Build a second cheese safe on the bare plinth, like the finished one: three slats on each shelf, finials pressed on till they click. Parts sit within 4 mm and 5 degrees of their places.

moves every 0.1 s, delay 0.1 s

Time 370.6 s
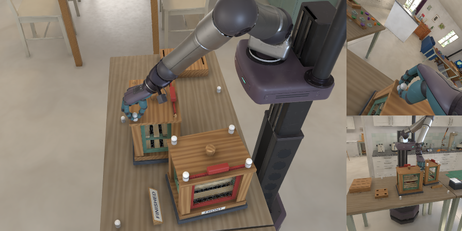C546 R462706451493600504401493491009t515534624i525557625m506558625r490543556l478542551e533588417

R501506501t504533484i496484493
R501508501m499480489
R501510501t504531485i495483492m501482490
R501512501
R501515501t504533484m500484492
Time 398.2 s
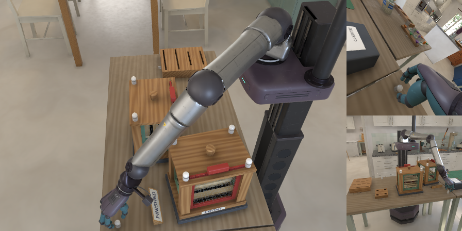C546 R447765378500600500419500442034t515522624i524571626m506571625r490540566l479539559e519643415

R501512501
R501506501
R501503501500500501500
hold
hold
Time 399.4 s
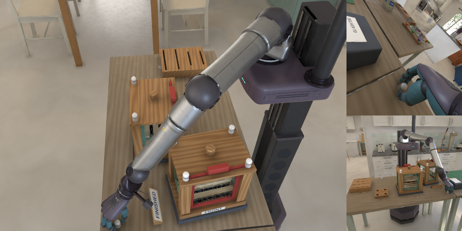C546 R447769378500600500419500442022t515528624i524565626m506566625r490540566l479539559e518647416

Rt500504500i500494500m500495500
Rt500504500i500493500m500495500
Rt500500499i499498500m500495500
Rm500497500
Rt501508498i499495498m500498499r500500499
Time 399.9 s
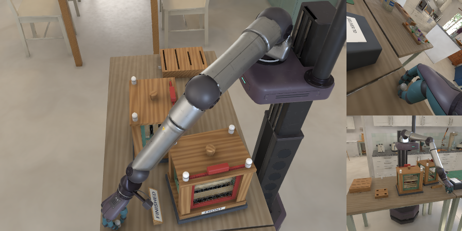C546 R447769378500600500419500442014t515530625i524558626m506559626r490540566l479539559e518647416

Rt501516496i499492497m500497497r500500497l500500498
Rl501500497
R502494502m500495498r500500497
R502484502t502512497m499494498r500500497l501501497
R501470501r500500497e504473491
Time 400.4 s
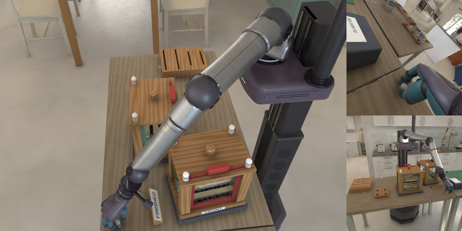C546 R447768378500600500419500442011t514533624i524557626m507560625r490540563l479539557e519646416

R501457501t503513496m499493497r500500497l500500498e505460490
R502445501i498493498r500500497l500500498
R502438502l500500498
R502434502t502515495i498491497r500501497l500501498e500437504
R502434502t502516495m500493497e500437510
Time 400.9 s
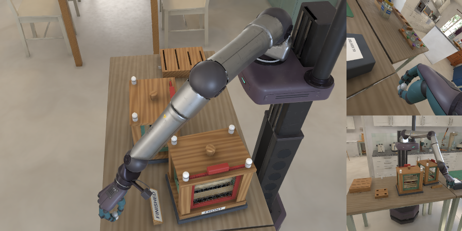C546 R447747378500600499418499442011t515533624i524558626m506559625r491540559l479540553e520624413

R502434502i498490496m500492496l500501499e502439513
R503434502r499501499l500501499e506443513
R502433502t502517495e515449507
R502433503
R502435503i498491497m500493497r500502499l500501499
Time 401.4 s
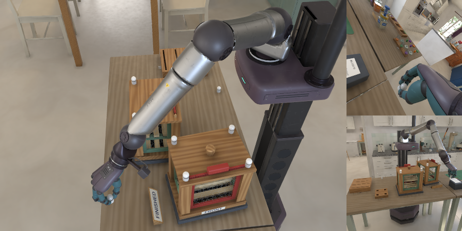C546 R447718377500600499419499442010t515533624i524557626m506559625r490542557l478541551e525599417

R502439502
R502447502
R501458502
R501470502
R501481502
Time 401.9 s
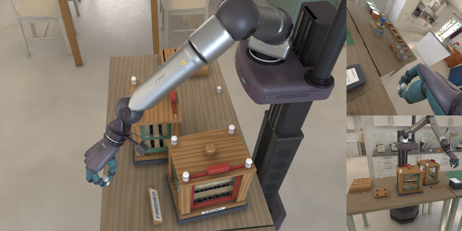C546 R447695378500600500419500442010t515533624i524557626m506559625r490543556l478542550e536588415

R501489501
R501494501
R501496501
hold
hold
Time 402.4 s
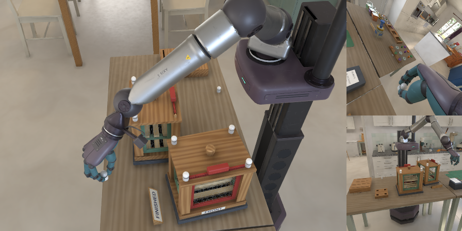C546 R447691378500600500419500442010t515533624i524557626m506559625r490543556l478542550e537587414

hold
B499500500
B493500500
B482500500
B468500500
B456500500
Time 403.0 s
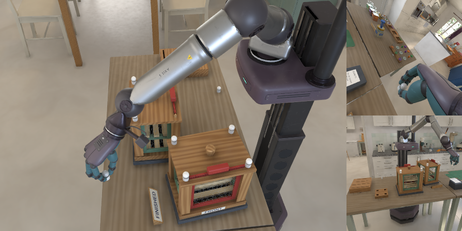C546 R451691378500600500418500442010t515533624i524557626m506559625r490543556l478542550e545587415

B447500499
B441500499
B437500499
B437500500
B440500500
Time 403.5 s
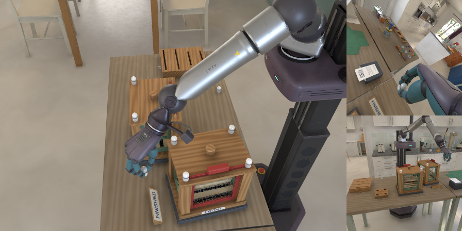C546 R482691382500600500418500442010t515533624i524557626m506559625r490543556l478542550e576587418

B446500500
B454500499
B464501499
B476501500
B489500500
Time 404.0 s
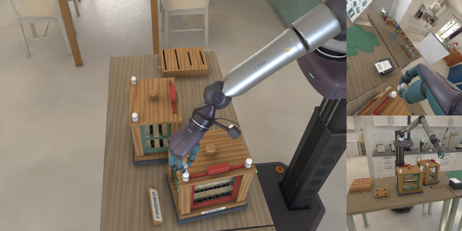C546 R508691384500600500418500442010t515533624i524557626m506559625r490543556l478542550e598587420

B498505500
B502516500
B501530500
B500541500
B499549500
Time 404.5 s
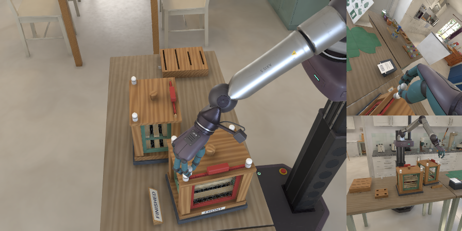C546 R509691376500600499418500442010t515533624i524557626m506559625r490543556l478542550e600588409

B499551500
B499548500
B500541500
B500532500
B500520500
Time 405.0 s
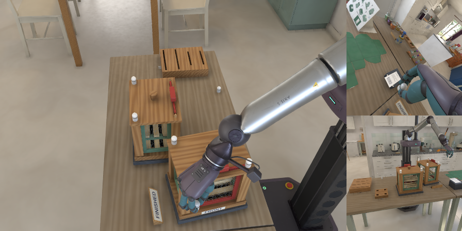C546 R512691350500600500418500442010t515533624i524557626m506559625r490543556l478542550e602587386

hold
hold
hold
hold
hold
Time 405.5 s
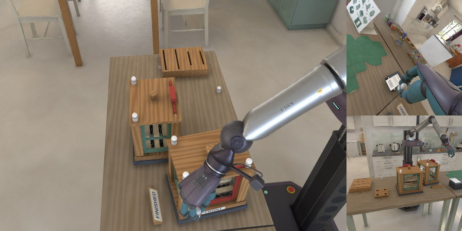C546 R512691348500600499418500442010t515533624i524557626m506559625r490543556l478542550e602587384

hold
hold
hold
R501489502
R501480505
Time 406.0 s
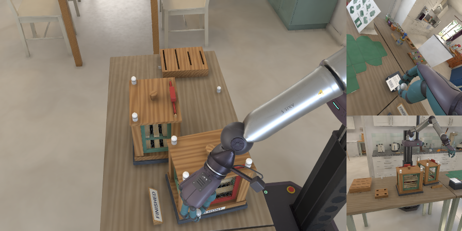C546 R512691347500600500418500442010t515533624i524557626m506559625r490543556l478542550e603587384

R499473517500502500500
R498474533500504500500
R495481549500507500500
R493490559500508500500
R492498564500509500500
